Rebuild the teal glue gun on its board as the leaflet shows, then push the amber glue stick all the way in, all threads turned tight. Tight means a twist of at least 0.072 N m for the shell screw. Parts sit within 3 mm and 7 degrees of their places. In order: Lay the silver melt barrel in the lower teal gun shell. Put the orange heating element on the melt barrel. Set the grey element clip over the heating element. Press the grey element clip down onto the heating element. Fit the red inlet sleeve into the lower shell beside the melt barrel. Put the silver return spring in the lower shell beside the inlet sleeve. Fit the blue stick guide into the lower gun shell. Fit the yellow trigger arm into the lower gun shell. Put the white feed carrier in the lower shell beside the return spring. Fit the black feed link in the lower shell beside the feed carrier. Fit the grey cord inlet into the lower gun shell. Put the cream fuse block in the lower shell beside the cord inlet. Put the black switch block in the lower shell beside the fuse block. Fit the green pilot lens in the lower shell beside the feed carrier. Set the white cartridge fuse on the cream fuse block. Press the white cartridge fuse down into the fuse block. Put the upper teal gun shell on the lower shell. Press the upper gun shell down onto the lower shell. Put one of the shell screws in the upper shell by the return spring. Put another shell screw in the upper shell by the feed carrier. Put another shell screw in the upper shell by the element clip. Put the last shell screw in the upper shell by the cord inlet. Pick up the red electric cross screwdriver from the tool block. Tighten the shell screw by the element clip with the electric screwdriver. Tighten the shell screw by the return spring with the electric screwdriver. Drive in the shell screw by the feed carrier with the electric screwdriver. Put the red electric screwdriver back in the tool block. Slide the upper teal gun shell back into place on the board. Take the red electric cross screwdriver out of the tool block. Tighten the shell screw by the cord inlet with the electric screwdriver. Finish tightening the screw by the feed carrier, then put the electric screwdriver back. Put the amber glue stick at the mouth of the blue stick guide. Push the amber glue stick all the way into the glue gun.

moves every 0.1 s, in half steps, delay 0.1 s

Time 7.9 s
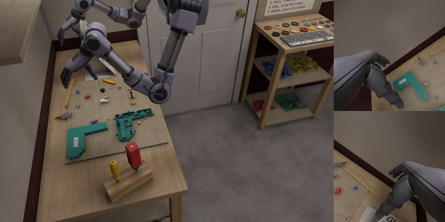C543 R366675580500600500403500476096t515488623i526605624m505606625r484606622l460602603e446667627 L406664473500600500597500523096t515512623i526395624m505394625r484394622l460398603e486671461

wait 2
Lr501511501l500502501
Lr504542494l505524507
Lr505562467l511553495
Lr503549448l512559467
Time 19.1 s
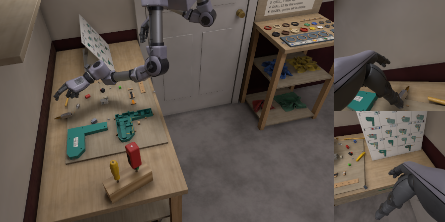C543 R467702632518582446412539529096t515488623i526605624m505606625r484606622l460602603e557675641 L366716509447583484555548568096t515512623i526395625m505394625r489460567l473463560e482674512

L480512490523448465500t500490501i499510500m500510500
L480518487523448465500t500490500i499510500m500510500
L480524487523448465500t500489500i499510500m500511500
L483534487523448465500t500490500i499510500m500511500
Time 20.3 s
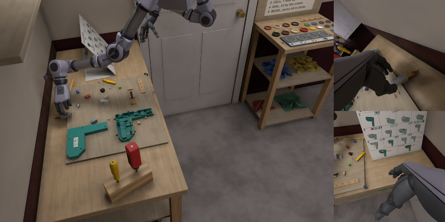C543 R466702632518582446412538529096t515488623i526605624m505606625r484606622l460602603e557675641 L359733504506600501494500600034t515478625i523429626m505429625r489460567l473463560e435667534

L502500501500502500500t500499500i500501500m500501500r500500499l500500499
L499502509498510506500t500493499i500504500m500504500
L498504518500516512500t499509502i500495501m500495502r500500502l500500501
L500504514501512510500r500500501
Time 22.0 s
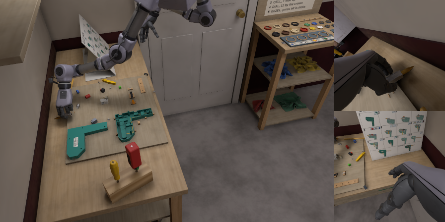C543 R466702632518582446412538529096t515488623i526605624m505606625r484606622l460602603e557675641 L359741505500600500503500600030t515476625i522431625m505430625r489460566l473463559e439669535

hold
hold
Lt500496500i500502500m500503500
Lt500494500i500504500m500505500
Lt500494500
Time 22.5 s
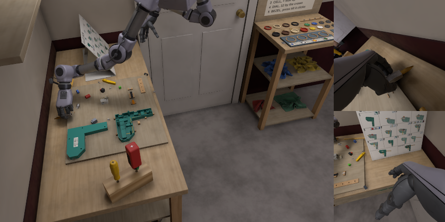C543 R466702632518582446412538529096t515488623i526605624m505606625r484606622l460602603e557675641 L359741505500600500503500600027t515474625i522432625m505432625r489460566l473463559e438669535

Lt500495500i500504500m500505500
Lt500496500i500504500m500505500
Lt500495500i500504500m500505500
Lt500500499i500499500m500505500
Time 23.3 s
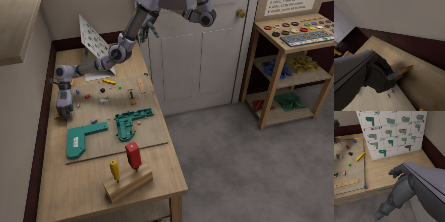C543 R466702632518582446412538529096t515488623i526605624m505606625r484606622l460602603e557675641 L359741505500600500503500600014t515467624i522437625m505439625r489460564l473462558e438669535

Lr500500497
Lm500508497r500500497l500500498
Lt502485495r500500497l500500498
hold
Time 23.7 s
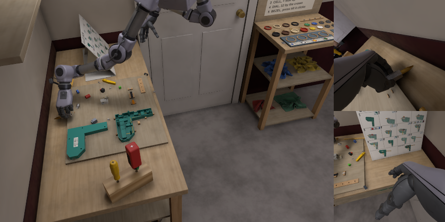C543 R466702632518582446412538529096t515488623i526605624m505606625r484606622l460602603e557675641 L359741505500600500503500600013t515466624i522437625m505439625r489460560l473462556e438669535

L500496500r500499497l500499498
L500488500
L500478500r500499498l500499498
L500472500
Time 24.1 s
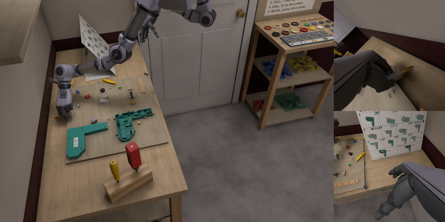C543 R466702632518582446412538529096t515488623i526605624m505606625r484606622l460602603e557675641 L359740505500600500503500600013t515466624i522437625m505439625r488459557l473462553e439669535

L500476500r500499499l500499498
hold
hold
hold
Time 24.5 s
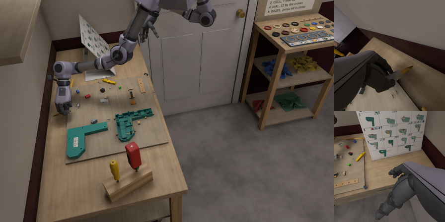C543 R466702632518582446412538529096t515488623i526605624m505606625r484606622l460602603e557675641 L359736505500600500503500600013t515466624i522437625m505439625r488458556l472461551e440670533

L516480489499520502500
L536462480499540502500
L555464473500552500500
L558470473500558500500
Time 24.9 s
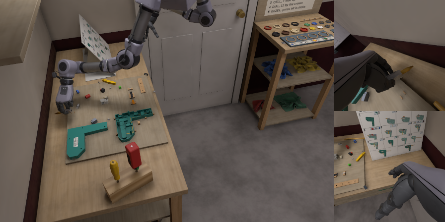C543 R466702632518582446412539529096t515488623i526605624m505606625r484606622l460602603e556675641 L364731502500600500522500597013t515466624i522437625m505439625r488458556l472461551e449672526

L556478472500560500500
L558482473502562501500
L558486473502562501500
L559488471500562500500
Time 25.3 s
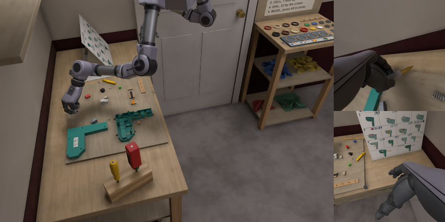C543 R466702632518582446412539529096t515488623i526605624m505606625r484606622l460602603e557675641 L376726496499600500563501578013t515466624i522437625m505439625r488458556l472461551e470668503

L557492470500560500500
L556498472502560501500
L554510475502558501500
L546520480503550499500
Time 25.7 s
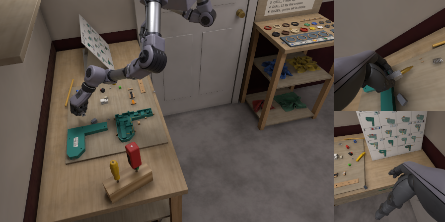C543 R466702632518582446412539529096t515488623i526605624m505606625r484606622l460602603e557675641 L389725490499600499590502543013t515466624i522437625m505439625r488458556l472461551e482646478

L529516488503530499500
hold
hold
hold
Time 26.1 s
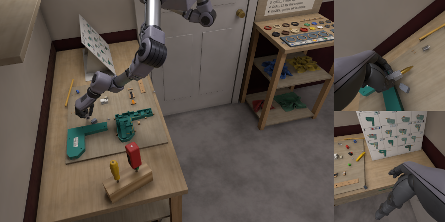C543 R466702632518582446412538529096t515488623i526605624m505606625r484606622l460602603e557675641 L394728488499600501597501525013t515466624i522437625m505439625r488458556l472461551e483635471

hold
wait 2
L499500497
hold
hold
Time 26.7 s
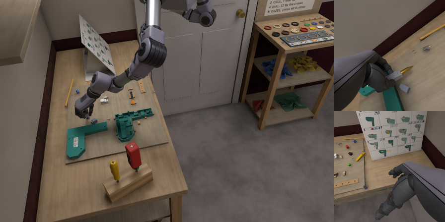C543 R466702632518582446412538529096t515488623i526605624m505606625r484606622l460602603e557675641 L393728488499600501597501525013t515466624i522437625m505439625r488458556l472461551e482634471

hold
Lt502486495i499509497r500499499l500499500 B497500500
B486501500
B472501500
B458501500
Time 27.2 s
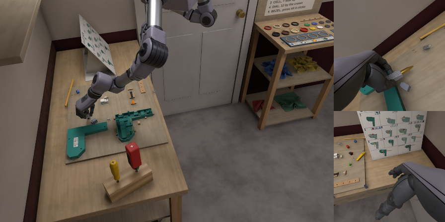C543 R469702631518582446412538529096t515488623i526605624m505606625r484606622l460602603e558675640 L396728487499600501597501525013t515466624i522437625m505439625r488457555l472460551e484634470

B448501500
B442501500
B440501500
B442502500
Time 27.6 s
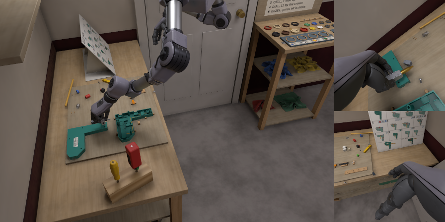C543 R491702622518582446412538529096t515488623i526605624m505606625r484606622l460602603e578675632 L418728478499600501597501525013t515466624i522437625m505439625r488457555l472460551e504634462

B448502500
B458501500
B470500500
B485500500
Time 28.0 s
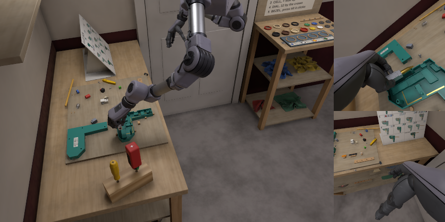C543 R511702613518582446412539529096t515488623i526605624m505606625r484606622l460602603e599675623 L438728469499600501597501525013t515466624i522437625m505439625r488457555l472460551e525634453

hold
hold
hold
hold
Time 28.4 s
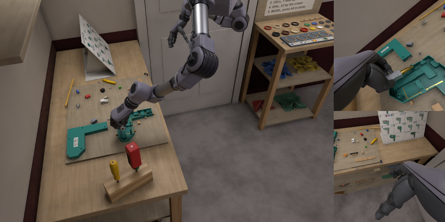C543 R512702613518582446412538529096t515488623i526605624m505606625r484606622l460602603e602675622 L439728469499600501597501525013t515466624i522437625m505439625r488457555l472460551e528634452

hold
L500504500
L501528498
L503550502
L503540507
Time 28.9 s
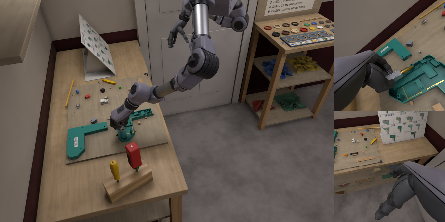C543 R512702613518582446412538529096t515488623i526605624m505606625r484606622l460602603e602675622 L439730468499600501597501525013t515466624i522437625m505439625r488457555l472460551e530638454

L501514503499500502500
hold
hold
hold
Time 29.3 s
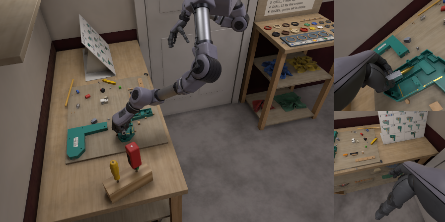C543 R512702613518582446412538529096t515488623i526605624m505606625r484606622l460602603e602675622 L440735469498600500597502525013t515467624i522438625m505439625r488457555l472460551e533646459

L498500499
L499504497500498500500
L499510497500496500500
L499514497500496500500
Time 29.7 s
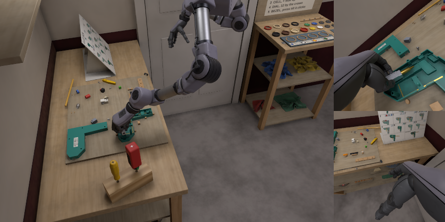C543 R512702613518582446412538529096t515488623i526605624m505606625r484606622l460602603e602675622 L440736469498600500597502526013t514467624i522438625m505439625r488457555l472460551e533646459

L500512500
L500508500
L500508500
hold
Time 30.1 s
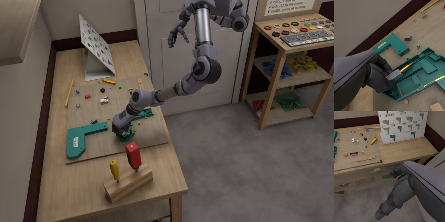C543 R512702613518582446412538529096t515488623i526605624m505606625r484606622l460602603e602675622 L439738468498600500596502527013t515467624i522438625m505439625r488457555l472460551e533649461

hold
hold
L502492501
L502482501
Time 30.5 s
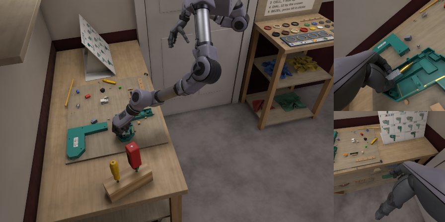C543 R512702613518582446412538529096t515488623i526605624m505606625r484606622l460602603e602675622 L439738468498600500596502527013t515467624i522438624m505439625r488457555l472460551e533649461

L500486500
hold
hold
hold
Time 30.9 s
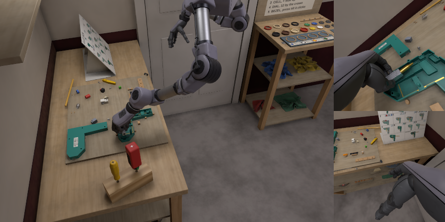C543 R512702613518582446412538529096t515488623i526605624m505606625r484606622l460602603e602675622 L440736469498600500596502527013t515467624i522438625m505439625r488457555l472460551e533646459

hold
L500498500
L501502498501506498500
L500510496501514498500
L500512496500516500500
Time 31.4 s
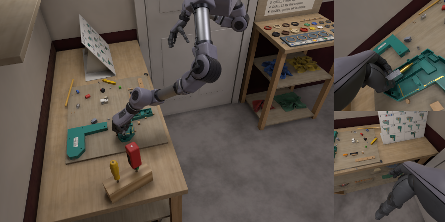C543 R512702613518582446412538529096t515488623i526605624m505606625r484606622l460602603e602675622 L440736468499600501597501524013t515467624i522438625m505439625r488457555l472460551e533646459

L500510500
L500508500
L499506502
hold
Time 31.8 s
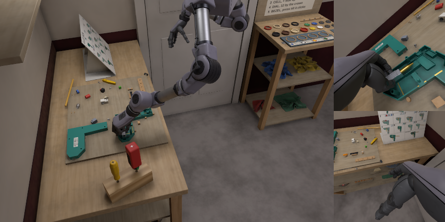C543 R512702613518582446412538529096t515488623i526605624m505606625r484606622l460602603e602675622 L440738468499600501598501519013t515467624i522438625m505439625r488457555l472460551e533647460

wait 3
L500500500
hold
L499500502
hold
hold
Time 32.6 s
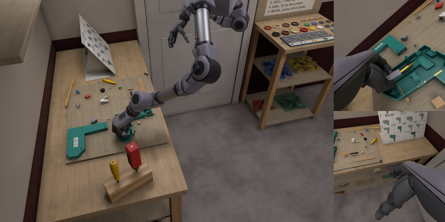C543 R512702613518582446412538529096t515488623i526605624m505606625r484606622l460602603e602675622 L440739468499600501598501519013t515467624i522438625m505439625r488457555l472460551e533648460

hold
Lt501492498i500503499m500504498
Lt500499500i500501500m500501500
Lt500501500i500499500m500499500
hold
Lt500500499i500499500m500499500
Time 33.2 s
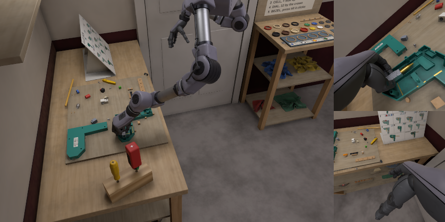C543 R512702613518582446412538529096t515488623i526605624m505606625r484606622l460602603e602675622 L440739468499600501598501519016t515469624i522437625m505438625r488457555l472460551e533648460

Lt500501500i500499500m500499500
Lt500503500i500497500m500497500
hold
Lm500497500r500501503l500501503
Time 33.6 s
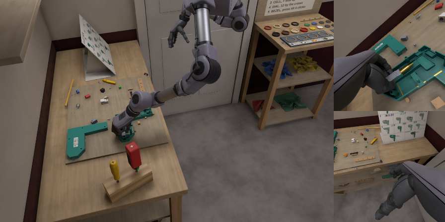C543 R512702613518582446412538529096t515488623i526605624m505606625r484606622l460602603e602675622 L440739468499600501598501519020t515471624i522435625m505436625r488457555l472460551e533648460

Lt500501500r500501505l501502505
Lt500501500r500501506l501502506
Lr500501505
L500494500r500501505l500501503
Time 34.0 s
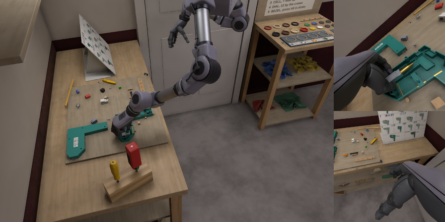C543 R512702613518582446412538529096t515488623i526605624m505606625r484606622l460602603e602675622 L440739468499600501598501519023t515472624i522434625m505434625r488458561l473462557e533648460

L500486500r500501503
L501474498r500501502l500500501
L500462500
L500466500r500500501
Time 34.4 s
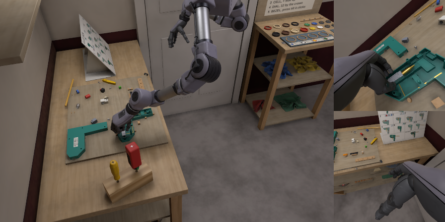C543 R512702613518582446412538529096t515488623i526605624m505606625r484606622l460602603e602675622 L440735468499600501598501519024t515473624i522434625m505434625r489460565l473463559e532644458

hold
L502498501
Ll500500501
hold
